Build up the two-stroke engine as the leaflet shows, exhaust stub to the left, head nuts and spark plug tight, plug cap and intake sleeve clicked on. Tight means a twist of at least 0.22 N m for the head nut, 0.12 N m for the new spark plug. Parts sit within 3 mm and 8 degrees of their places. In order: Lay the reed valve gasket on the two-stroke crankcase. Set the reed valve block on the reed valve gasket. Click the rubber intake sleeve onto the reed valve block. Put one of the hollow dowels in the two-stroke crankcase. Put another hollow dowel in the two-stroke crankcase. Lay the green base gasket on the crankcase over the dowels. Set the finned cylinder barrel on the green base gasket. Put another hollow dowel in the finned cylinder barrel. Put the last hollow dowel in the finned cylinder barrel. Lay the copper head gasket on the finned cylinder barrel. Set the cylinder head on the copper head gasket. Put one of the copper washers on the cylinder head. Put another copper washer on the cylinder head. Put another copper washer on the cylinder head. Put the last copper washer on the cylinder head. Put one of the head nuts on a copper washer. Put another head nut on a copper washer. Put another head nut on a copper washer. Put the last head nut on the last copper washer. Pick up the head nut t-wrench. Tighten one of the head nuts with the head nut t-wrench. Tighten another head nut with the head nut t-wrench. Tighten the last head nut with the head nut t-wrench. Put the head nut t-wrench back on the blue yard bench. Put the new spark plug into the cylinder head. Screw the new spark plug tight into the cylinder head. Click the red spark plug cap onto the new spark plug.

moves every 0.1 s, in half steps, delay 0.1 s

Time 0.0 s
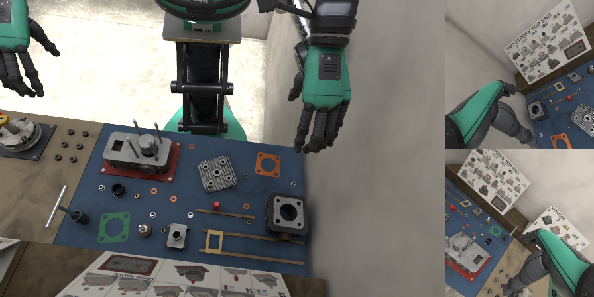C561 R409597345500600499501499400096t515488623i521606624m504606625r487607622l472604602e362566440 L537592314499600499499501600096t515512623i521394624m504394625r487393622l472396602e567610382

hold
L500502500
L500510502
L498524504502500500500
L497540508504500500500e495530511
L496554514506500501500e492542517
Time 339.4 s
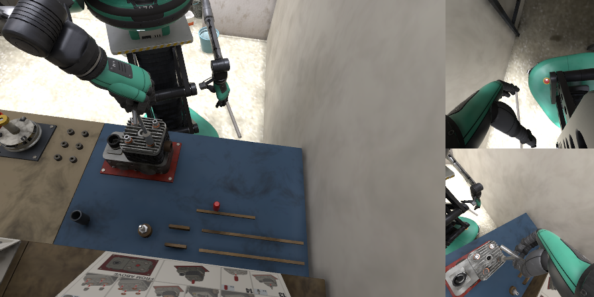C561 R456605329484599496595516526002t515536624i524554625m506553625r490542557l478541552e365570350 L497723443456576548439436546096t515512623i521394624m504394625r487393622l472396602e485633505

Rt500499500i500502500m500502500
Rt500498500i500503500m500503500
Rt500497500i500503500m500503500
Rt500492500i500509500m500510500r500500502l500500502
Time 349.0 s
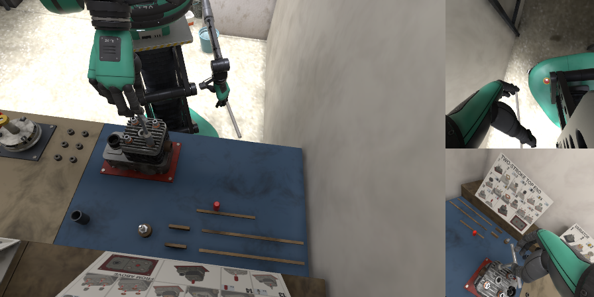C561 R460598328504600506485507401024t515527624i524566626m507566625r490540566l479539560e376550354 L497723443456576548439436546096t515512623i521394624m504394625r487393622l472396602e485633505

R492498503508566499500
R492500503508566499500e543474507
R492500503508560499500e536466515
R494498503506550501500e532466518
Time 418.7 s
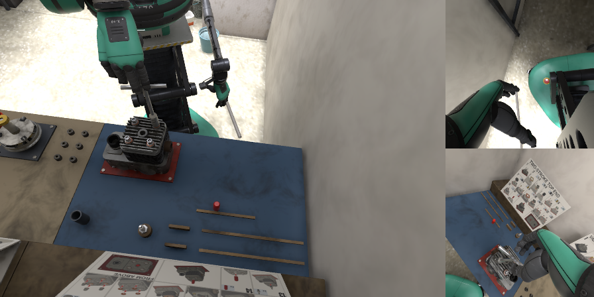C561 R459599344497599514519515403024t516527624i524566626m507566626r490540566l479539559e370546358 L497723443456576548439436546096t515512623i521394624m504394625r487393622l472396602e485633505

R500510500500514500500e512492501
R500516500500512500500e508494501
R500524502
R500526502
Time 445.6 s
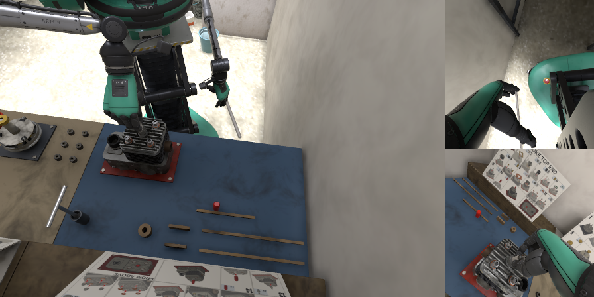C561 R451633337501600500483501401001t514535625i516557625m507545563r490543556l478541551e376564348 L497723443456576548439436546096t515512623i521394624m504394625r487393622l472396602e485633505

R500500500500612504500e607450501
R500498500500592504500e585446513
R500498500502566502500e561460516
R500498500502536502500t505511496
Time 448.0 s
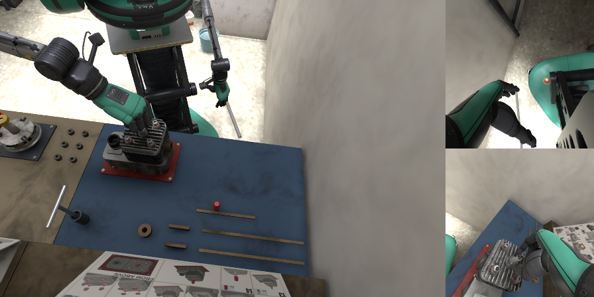C561 R451633337499600500600501494009t515530624i515564625m507543573r490540565l478539559e348573359 L497723443456576548439436546096t515512623i521394624m504394625r487393622l472396602e485633505

R500500500502402498500
R504498500502416498500
R502500502502438498500t500503500i500496500
R500500502500468500500t500504500i500495500
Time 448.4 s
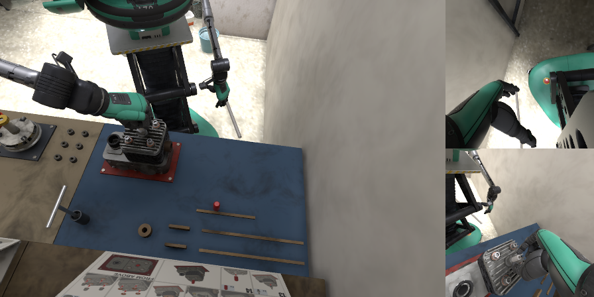C561 R451633337500600501584500555009t515530624i515564625m506543574r490540566l478539559e357578352 L497723443456576548439436546096t515512623i521394624m504394625r487393622l472396602e485633505

R500500500t500504500i501494500
Rt500504500i501494500
Rt500504500i501494500
Rt500501500i500497499
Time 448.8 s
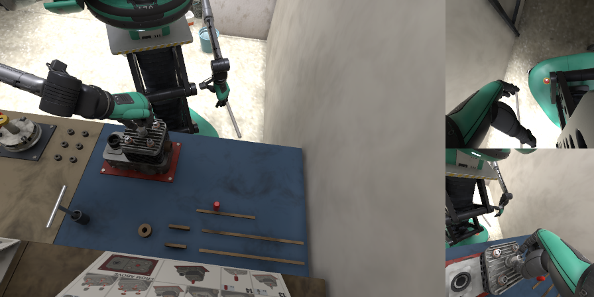C561 R451633337500600500579500562002t515534624i516558626m506543574r490540566l478539559e358579352 L497723443456576548439436546096t515512623i521394624m504394625r487393622l472396602e485633505

Rt501506498i501493497m500500498r500500499l501500499
Rt501510497i501490496m501500497r500500497l501500497
R498500500500506500500
R500500500500526500500t501510497i502489497m500500497r500500497
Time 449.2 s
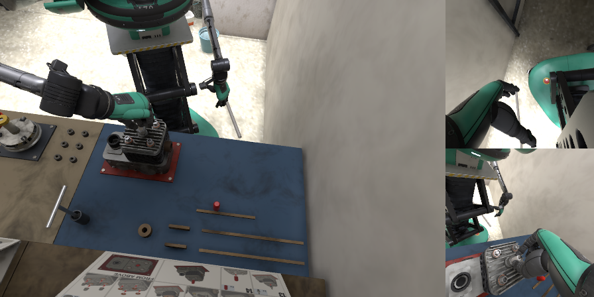C561 R451633337500600500579500561001t515535624i516557626m506544572r490540564l479540557e357579352 L497723443456576548439436546096t515512623i521394624m504394625r487393622l472396602e485633505

R500500500500552500500m500500497r500500497l500500498e465486522
R498500500500580500500m500500497l500500498
R498500500500594502500m500500497r500500497l500501498
R500500500500594500500
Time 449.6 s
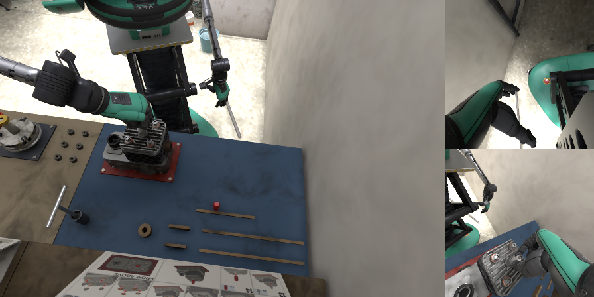C561 R451633337500600501598500521000t514535624i516557626m506544569r490540560l479540555e349575358 L497723443456576548439436546096t515512623i521394624m504394625r487393622l472396602e485633505

R500502500498588500500t503510497i501489496m500500497r500501497l500501498
R498502502498586500500e492476513
R498502502500584502500t504510497m500500497l500501498
R498502500500586502500
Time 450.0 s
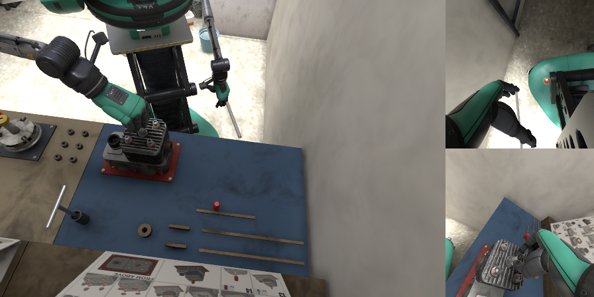C561 R451633337500600501591500458000t513535624i516557626m506544566r490541558l478541552e346571361 L497723443456576548439436546096t515512623i521394624m504394625r487393622l472396602e485633505

R498502500500592502500m500501498r500501499
R498502500498600502500
R498502502498606504500
R500502502500610504500m500500499r499501499l500500499e603474452
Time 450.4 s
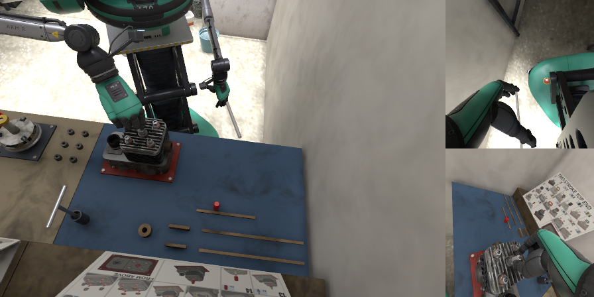C561 R451633337501600501544500410001t515535624i516557626m506545563r490541557l478542552e358568354 L497723443456576548439436546096t515512623i521394624m504394625r487393622l472396602e485633505

R500502502500610504500
R500500502500610504500
R500500502500610504500e609478479
R500502504501610504500e609448500
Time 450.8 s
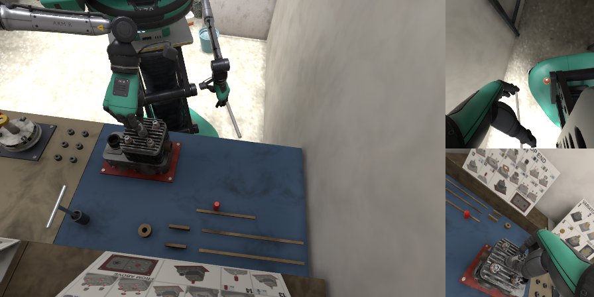C561 R451633337501600501466501406001t515535624i516557626m507545563r489542556l478542551e380564347 L497723443456576548439436546096t515512623i521394624m504394625r487393622l472396602e485633505

R500500504501594504500e591438513
R500500504500570504500e563458514
R500500502500540502500e535474510
hold
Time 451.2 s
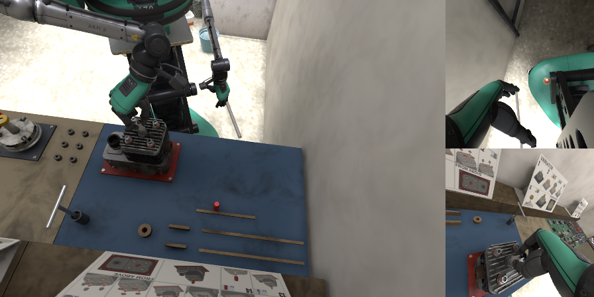C561 R451633337500600500418500443001t515535624i516557626m507545563r489542556l478542551e394554350 L497723443456576548439436546096t515512623i521394624m504394625r487393622l472396602e485633505

R502500502502502500500
R502500502
Rt501508498i501491497r500501500
R502500502500480500500t501503499i501496499
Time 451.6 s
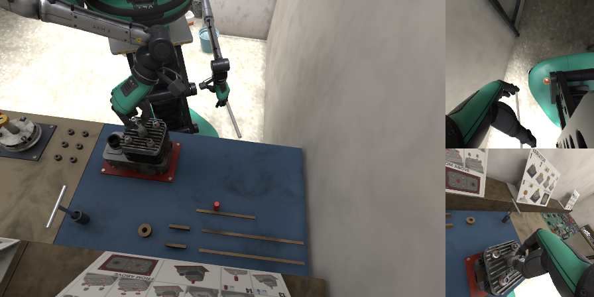C561 R451633337500600500416500446001t515535624i516557626m507545563r489542556l478542551e394554350 L497723443456576548439436546096t515512623i521394624m504394625r487393622l472396602e485633505

R502498502500456500500t500499500i500501500r500499500
R500498502500428500500r500499500
R500500500500404498500t500498500i500501500e430490509
R500500500502394498500t500497500i500501500
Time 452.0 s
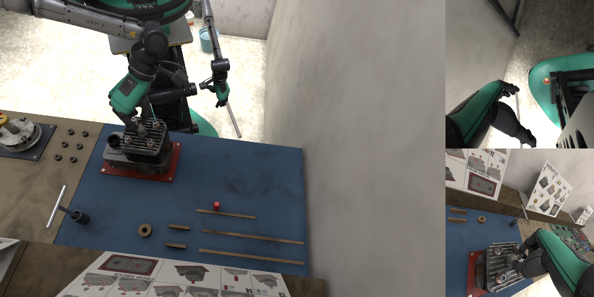C561 R451633337500600500443500418003t516534624i516559626m507545563r490542556l478542551e385552351 L497723443456576548439436546096t515512623i521394624m504394625r487393622l472396602e485633505

R500500502500392498500t500495500i500504499m500500501l500500501e401500520
R500498502500390498500t499497500i499505499m500500502r500499504
R500498502500390498500t499499500m500499507l501498505e387522532
R500498500500392498500i499501500m500499505r500499507l501497505
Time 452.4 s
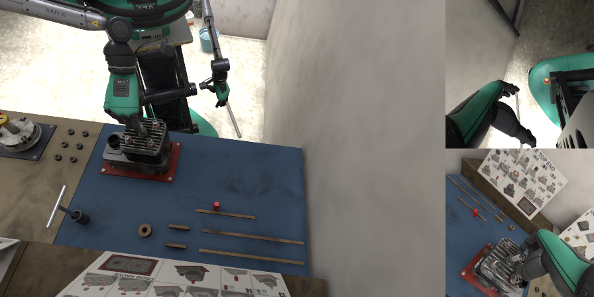C561 R451633338499600501519501402009t515530624i515563625m507545564r490541558l478541552e364555356 L497723443456576548439436546096t515512623i521394624m504394625r487393622l472396602e485633505

R500498498500396498500m500498505l501498505
R498500498500404498500i500499500m500499504r500500504l500500503e436532528
R500500498502416496500l500501503
R500498498502422496500r500500502l501500502
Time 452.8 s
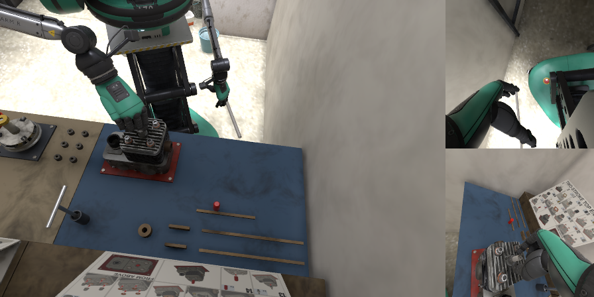C561 R451633338498600500580502440008t515530624i515564626m507542571r490540564l478539558e350561361 L497723443456576548439436546096t515512623i521394624m504394625r487393622l472396602e485633505

R500498498500424496500m500501502e482548498
R500498498500424496500e487566488
R500500498502422498500e501574480 Le498500500
R500500498502410498500m499500501
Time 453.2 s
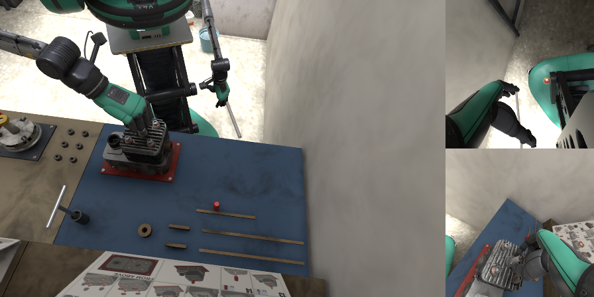C561 R451633338499600500600501491008t515530624i515564626m507543573r490540566l479539559e348572359 L497723443456576548439436546096t515512623i521394624m504394625r487393622l472396602e485633505

R500500498502400498500
R502498500500412498500
R502498500500434498500t500502500i500497500
R500498500502462500500t500504500i501495500
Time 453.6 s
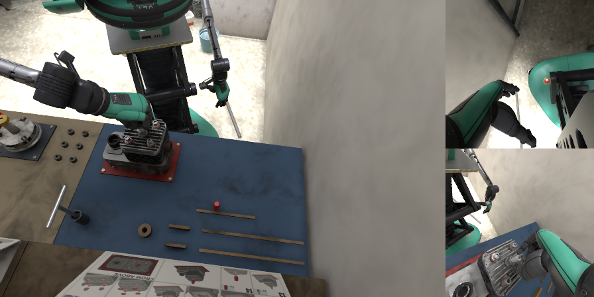C561 R451633337500600500585500552008t515530624i515564626m506543574r490540566l479539559e356578353 L497723443456576548439436546096t515512623i521394624m504394625r487393622l472396602e485633505

Rt500504500i501494500
R498500500500498500500t500504500i501494500
Rt500499500i500494500
Rt500501500i500498500
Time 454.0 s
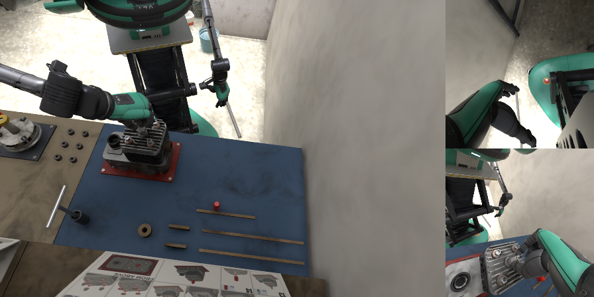C561 R451633337500600501579499562002t515534624i516558626m506543574r490540566l479539559e358579352 L497723443456576548439436546096t515512623i521394624m504394625r487393622l472396602e485633505

Rt501505499i501494498
Rt501510497i502491496m501500497r500500497l500500498
R500500500500504500500t501510497i502490496
R500500500500524500500t501511497i502489496m500500497r500500497l501500497
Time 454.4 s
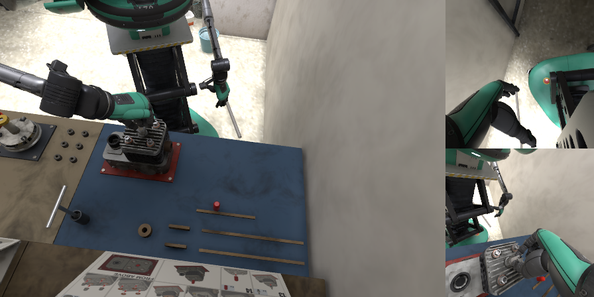C561 R451633337500600501579499561000t515534624i517556625m507543572r490540563l479539558e358579352 L497723443456576548439436546096t515512623i521394624m504394625r487393622l472396602e485633505

R500500500500548502500m500500497r500500497
R498500502500574502500m500500497l501501498e454482530
R498500502498592502500m500500497r500500497l500500498
R500500500498594500500
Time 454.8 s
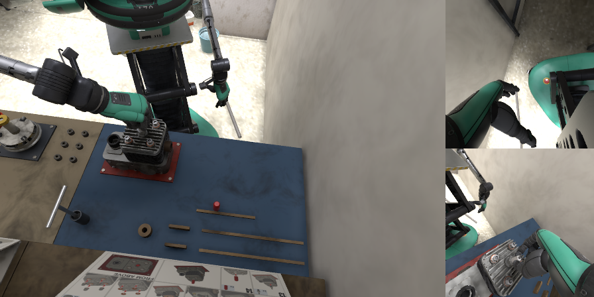C561 R451633337499600500599501516000t513535624i517556626m506543568r490540561l479540555e349575357 L497723443456576548439436546096t515512623i521394624m504394625r487393622l472396602e485633505

R500500500498588500500t505510497m500500497r500501497l500500498
R500500502500586500500e486478514
R500502502500584500500
R500500502498584502500m500501498r500501498l500501498
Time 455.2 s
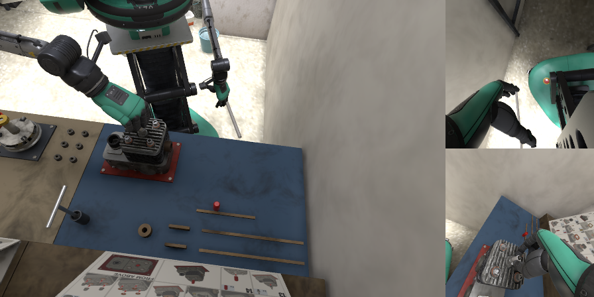C561 R451633337500600501589501454000t513535624i517556626m506543565r490541558l479540553e346572360 L497723443456576548439436546096t515512623i521394624m504394625r487393622l472396602e485633505

R500500502498592502500
R500502502498602502500
R500500502500608502500t506509497i501489496m500501498r499501499l500501499
R500500502500612502500e607474453
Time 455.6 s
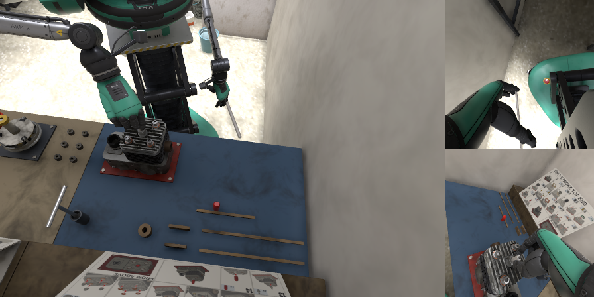C561 R451633337501600501536501407000t514536624i517557626m506545563r490542556l478541551e357568354 L497723443456576548439436546096t515512623i521394624m504394625r487393622l472396602e485633505

R500502502500612504500
R500500502500610504500
R501500504500610504500e614484478
R501500504499608506500e613448498
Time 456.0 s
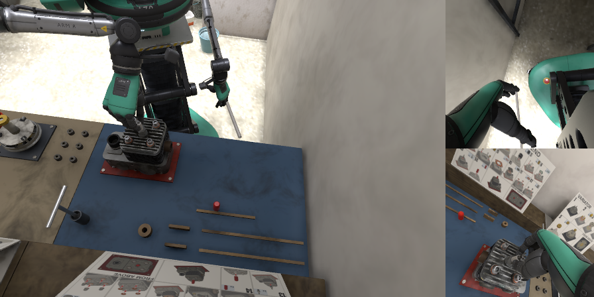C561 R451633337502600501457501409001t515535624i517557626m506545562r489542556l478541551e379565347 L497723443456576548438436546096t515512623i521394624m504394625r487393622l472396602e485633505

R502500502499594506500e595436512
R502500502500574504500e567452514
R502498502502544502500e541472511
R502500502502518500500
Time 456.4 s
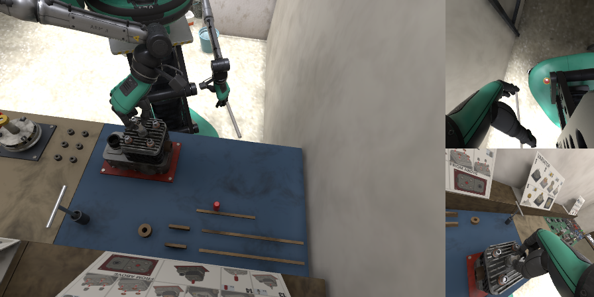C561 R451633337500600500417500444001t516535624i517557626m506545562r489542556l478541551e394555350 L497723443456576548439436546096t515512623i521394624m504394625r487393622l472396602e485633505

hold
hold
R502500500502476502500t502506499i501493498
R502500500502450500500t500501500i500498500
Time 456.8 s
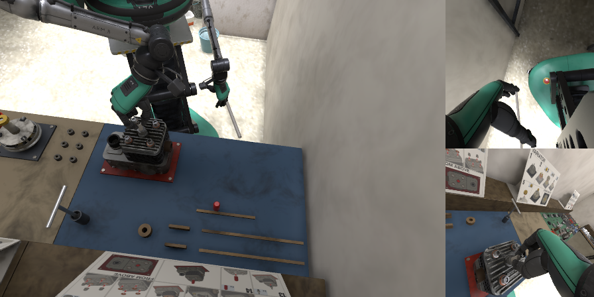C561 R451633337500600500420500441001t516535624i517557626m506545562r489542556l478541551e393554350 L497723443456576548439436546096t515512623i521394624m504394625r487393622l472396602e485633505

R500500500500422500500t500499500i500501500e449484508
R500500500500402498500t500498500
R500500500502392500500t499498499i500501499e411494515
R500500502502390500500t500497500i500502500
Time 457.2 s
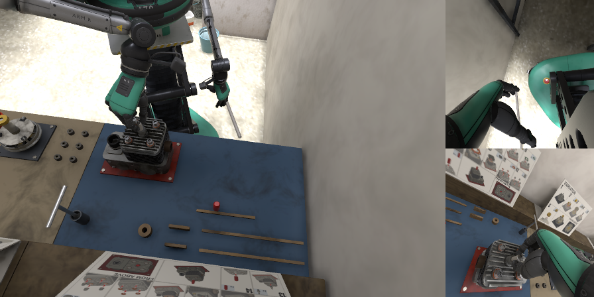C561 R451633337499600501473501404004t516533624i516559626m506545562r489542556l478541551e380552352 L497723443456576548439436546096t515512623i521394624m504394625r487393622l472396602e485633505

R500498502500390498500t500498500i500503500e390516526
R500498502500392496500t500499500i500502500
R500498500500394496500i500503499m500500502r500499502l500499501e397534535
R498500500500396498500t499499500i499502499r501497503
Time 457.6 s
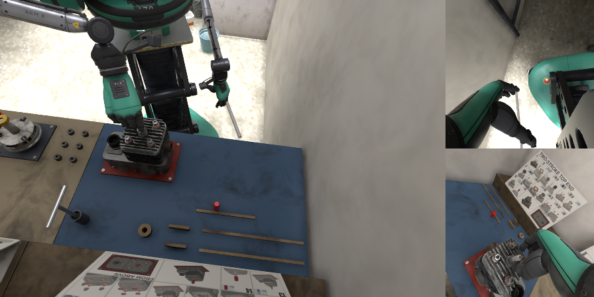C561 R451633338499600501550501413007t516532624i516562626m506545563r490542556l478541551e358557358 L497723443456576548439436546096t515512623i521394624m504394625r487393622l472396602e485633505

R500500498500406498500i499501500m500499507r500499506l501498505
R500500498502418498500m500497506r500499504l501499504
R500498498502424498500m500499507r500500503
R500498498500424496500m500501504r500500502l500500502e482548498
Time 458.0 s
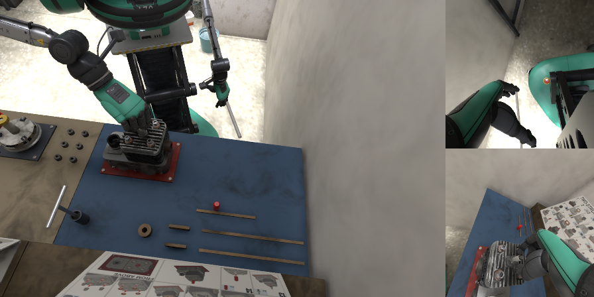C561 R451633338498600500592502460007t515531624i515564626m507543570r490540562l478539555e349563361 L497723443456576548439436546096t515512623i521394624m504394625r487393622l472396602e485633505

R500498498500422496500m500501504r500500502e490570487
R498500498502418498500r500500502l500500502e505572478 Le502500500
R498500498502408500500r500500502
R500502498502402498500r500500502l501500502
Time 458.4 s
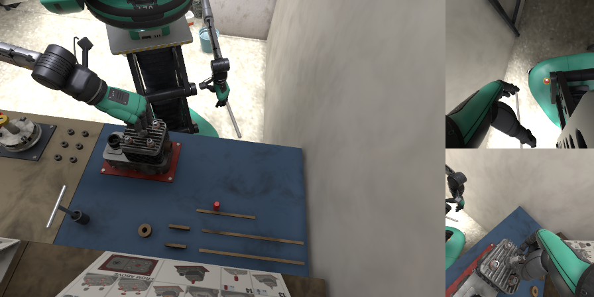C561 R451633337499600500598501520008t515531624i515563626m507544574r490540564l478539558e350575357 L497723443456576548438436546096t515512623i521394624m504394625r487393622l472396602e485633505

R504500500502416498500r500500502
R502500500502438498500t500502501i500496500l501500502
R500498500502468500500t500503501i501495500
Rt500504500i501494500
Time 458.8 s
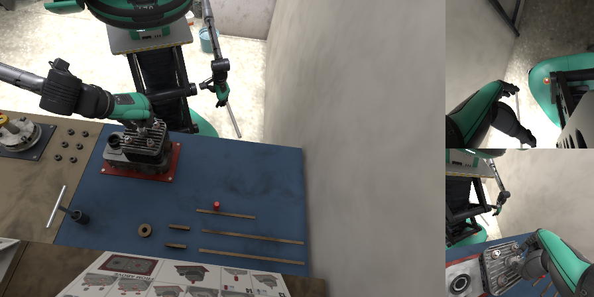C561 R451633337500600501579500561005t515532625i516560626m507544574r490540566l479539560e358579352 L497723443456576548439436546096t515512623i521394624m504394625r487393622l472396602e485633505

Rt500506500i501494500
R500500502500500500500t500501500i500495500
Rt500503499i500497499
Rt501508497i501494497m500500499r500500498l500500498
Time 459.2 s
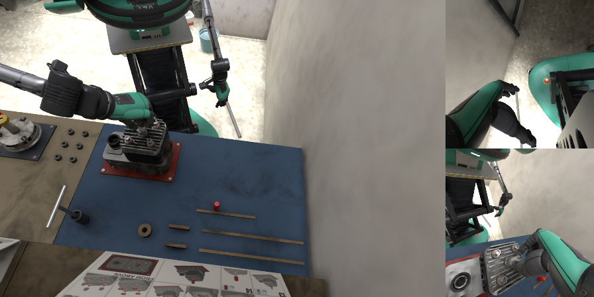C561 R451633337500600501579500562002t515533625i516556626m507544574r490540566l479539560e358579352 L497723443456576548439436546096t515512623i521394624m504394625r487393622l472396602e485633505

Rt501513496i501491496m500500497r500500497
R500500500500508500500t501512496l501500497
R500500500500528500500i502491497m500500497r500500497
R500500500500552502500m500500497r500500497l501500497e467488520
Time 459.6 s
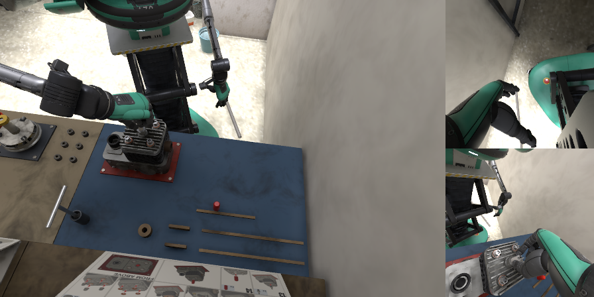C561 R451633337500600501584500554000t515535624i516556625m507544571r490540563l479539557e356579353 L497723443456576548439436546096t515512623i521394624m504394625r487393622l472396602e485633505

R500500500498578502500m500500497r500500497
R500500500498594500500t503510497i501490497m500500497r500500497l500500498
R500500502500594500500m500500497r500501497l500500498e462474530
R500500502500588500500
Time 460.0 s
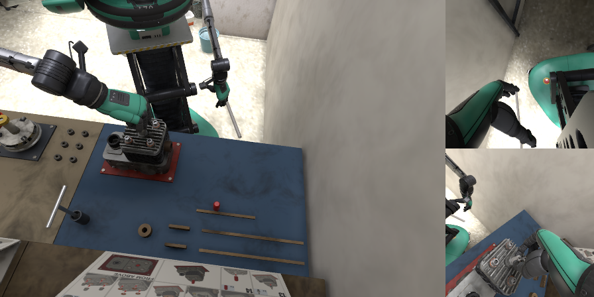C561 R451633337499600501600501496000t513535624i516556626m507544567r490540559l479539554e347574359 L497723443456576548439436546096t515512623i521394624m504394625r487393622l472396602e485633505

R500500502500586500500m500500497r500501498l500501498
R500500502500584502500
R500500502498586502500
R500502502498594502500t505510497m500501498r500501499l500501499
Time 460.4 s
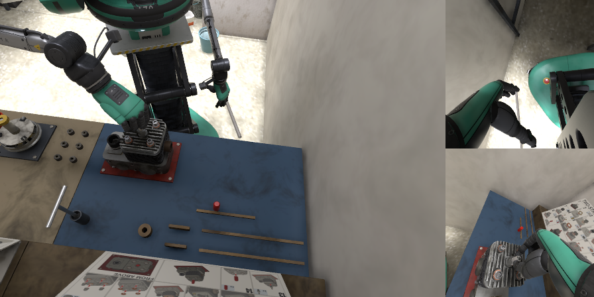C561 R451633337500600501579501438000t513535624i516556626m507544564r490541557l479540552e348571359 L497723443456576548439436546096t515512623i521394624m504394625r487393622l472396602e485633505

R500500502500604502500
R500500502500610504500
R500500502500610504500r499501499l500501499e607478453
R500500502498610504500
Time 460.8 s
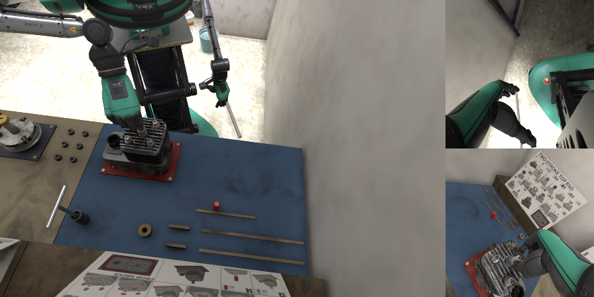C561 R451633337501600501513501401001t514535624i516557626m507545563r490542557l478541551e364567351 L497723442456576548439436546096t515512623i521394624m504394625r487393622l472396602e485633505

R500500502500612504500e615488468
R500500504500612504500e613474482
R501500504501608506500e609450500
R501500504501590506500e589444511
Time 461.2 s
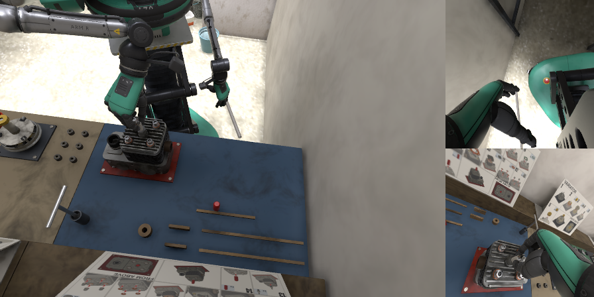C561 R451633337501600500438501422001t514535624i516557626m507545563r490542556l478542551e386561347 L497723442456576548438436546096t515512623i521394624m504394625r487393622l472396602e485633505

R502500502500568504500e565458514
R502500502500538502500e535474510
R502500502502514502500
hold
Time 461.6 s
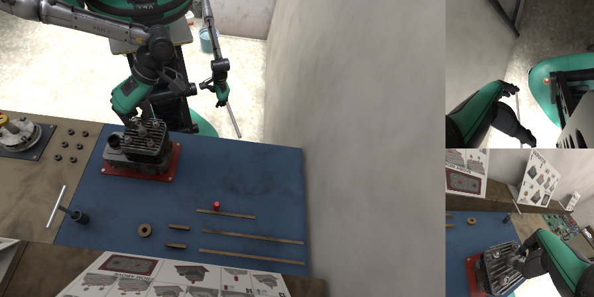C561 R451633337500600499416499445001t514535624i516557626m507545563r490542556l478542551e394555349 L497723443456576548439436546096t515512623i521394624m504394625r487393622l472396602e485633505

R502500502
R502500502502498500500t504508498i501492497r500501500
R500500502502480498500t501503499i500497499
R500500502502454498500t500499500i500501500r500499500
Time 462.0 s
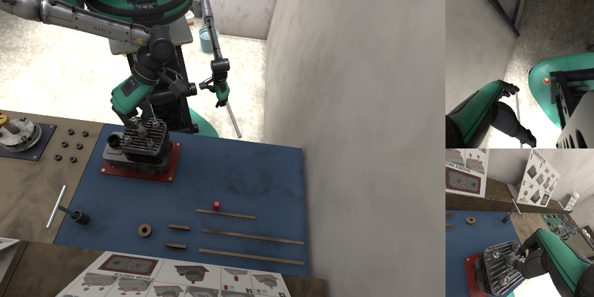C561 R451633337500600500419500441001t515535624i516557626m507545563r490543556l478542551e393555349 L497723443456576548439436546096t515512623i521394624m504394625r487393622l472396602e485633505

R500500502502426498500i500501500r500499500
R500500502500404498500t499498500i500501500e432486512
R500500502500394498500t500497500i500501500
R500498502500392498500t500496500i500503500e401504520
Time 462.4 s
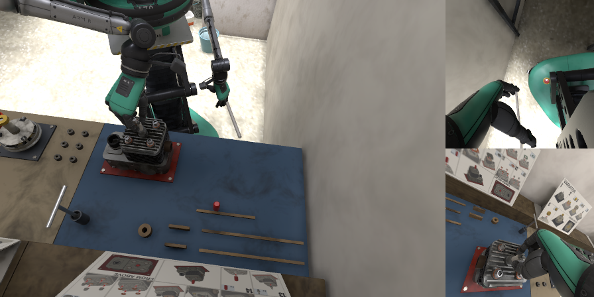C561 R451633337500600501471501404005t514533624i516560626m507545563r490542556l478542551e380553351 L497723443456576548439436546096t515512623i521394624m504394625r487393622l472396602e485633505

R500498500500392498500t500498500i500503499
R500498500500392498500e389524532
R500500500500392498500i499502500m500500502r500499502l500499501
R500500500500394496500m500497504r500499506l501497503e413532537
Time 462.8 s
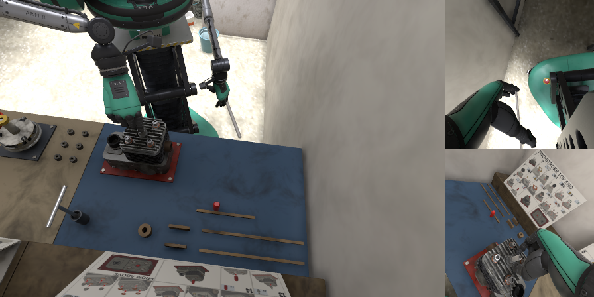C561 R451633338499600501548502412008t514531624i516563625m507545563r490542556l478542551e358558357 L497723443456576548439436546096t515512623i521394624m504394625r487393622l472396602e485633505

R498500500500406496500m500500505l500499504
R500498498500418496500m500500504l500499503
R500498498502424498500m499502505r500500502l501499505
R502498496502424498500m499500506r500500502e482546496
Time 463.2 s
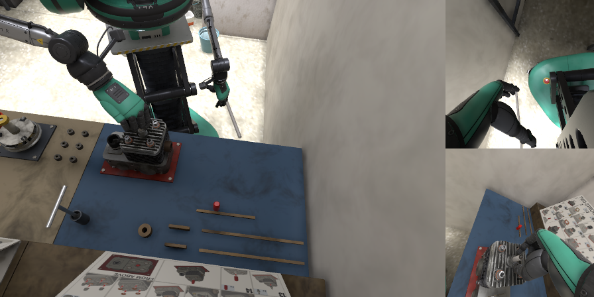C561 R451633338499600501591501459009t514531624i515564626m507544569r490541562l478539556e348563361 L497723443456576548439436546096t515512623i521394624m504394625r487393622l472396602e485633505

R502498496500424496500r500500502l501500504e490568487
R498500498502420498500m500499503r500500502l500500502e502574480 Le498500500
R498500498502408498500r500500502
R500500500502402498500m500500501
